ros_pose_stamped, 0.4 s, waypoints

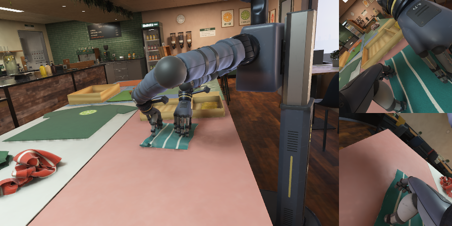R 291 260 823, 0 0 -100, -34 94 0, 78, tips 15 0 124, 21 93 125, 4 93 125, -13 93 122, -28 95 107. L 432 312 823, 0 0 -100, -34 94 0, 77, tips 15 -1 124, 21 -93 125, 4 -93 125, -12 -94 122, -28 -95 107. Base. Camera -243 1086 1203, 58 -76 -28, -81 -58 -10
right_pose: {position: {x: 0.2906, y: 0.2603, z: 0.8227}, orientation: {x: -0.172, y: 0.985, z: 0.000, w: 0.000}}
right_gripper: {position: 0.0777}
right_thumb: {thumb_x: 0.0149, thumb_y: 0.0004, thumb_z: 0.1243}
right_index: {index_x: 0.0210, index_y: 0.0930, index_z: 0.1252}
right_middle: {middle_x: 0.0041, middle_y: 0.0932, middle_z: 0.1251}
right_ring: {ring_x: -0.0126, ring_y: 0.0933, ring_z: 0.1218}
right_little: {little_x: -0.0280, little_y: 0.0946, little_z: 0.1072}
left_pose: {position: {x: 0.4324, y: 0.3123, z: 0.8230}, orientation: {x: 0.174, y: -0.985, z: 0.001, w: 0.002}}
left_gripper: {position: 0.0773}
left_thumb: {thumb_x: 0.0149, thumb_y: -0.0005, thumb_z: 0.1242}
left_index: {index_x: 0.0207, index_y: -0.0927, index_z: 0.1252}
left_middle: {middle_x: 0.0042, middle_y: -0.0930, middle_z: 0.1254}
left_ring: {ring_x: -0.0123, ring_y: -0.0939, ring_z: 0.1215}
left_little: {little_x: -0.0277, little_y: -0.0948, little_z: 0.1071}
base: {forward: 0.0000, left: 0.0000, turn_left: 0.000}

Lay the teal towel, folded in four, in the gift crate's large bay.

right_pose: {position: {x: 0.2913, y: 0.2602, z: 0.8107}, orientation: {x: -0.172, y: 0.985, z: 0.000, w: 0.000}}
right_thumb: {thumb_x: 0.0150, thumb_y: -0.0001, thumb_z: 0.1243}
right_index: {index_x: 0.0209, index_y: 0.0932, index_z: 0.1252}
right_middle: {middle_x: 0.0041, middle_y: 0.0932, middle_z: 0.1249}
right_ring: {ring_x: -0.0125, ring_y: 0.0927, ring_z: 0.1217}
right_little: {little_x: -0.0279, little_y: 0.0949, little_z: 0.1072}
left_pose: {position: {x: 0.4329, y: 0.3130, z: 0.8108}, orientation: {x: 0.174, y: -0.985, z: 0.001, w: 0.001}}
left_gripper: {position: 0.0771}
left_thumb: {thumb_x: 0.0150, thumb_y: -0.0006, thumb_z: 0.1242}
left_index: {index_x: 0.0206, index_y: -0.0929, index_z: 0.1252}
left_middle: {middle_x: 0.0043, middle_y: -0.0932, middle_z: 0.1254}
left_ring: {ring_x: -0.0123, ring_y: -0.0940, ring_z: 0.1215}
left_little: {little_x: -0.0276, little_y: -0.0951, little_z: 0.1072}
